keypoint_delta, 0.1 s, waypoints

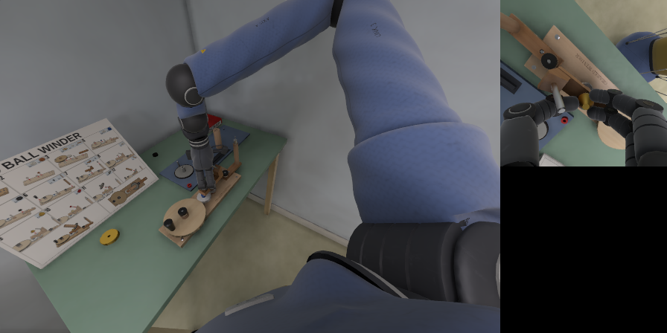R -159 495 420, 0 100 0, 15 0 -99, 13, tips 0 -19 158, 15 18 160, -15 16 160. Base. Camera 578, 0 70 71, 100 0 0

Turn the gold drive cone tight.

R501500500501500486498500511t500503499i500497498m500497498
